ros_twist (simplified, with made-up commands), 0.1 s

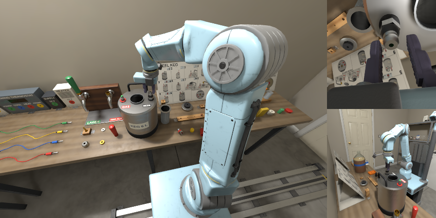R 473 137 281, 0 0 -100, 35 94 0, 30. Camera 19 170 633, 67 -13 -73, -19 -98 0

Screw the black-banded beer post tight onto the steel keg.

twist: {linear: {x: -0.003, y: -0.003, z: -0.040}, angular: {x: -0.01, y: 0.01, z: -0.04}}
gripper: {position: 0.000}
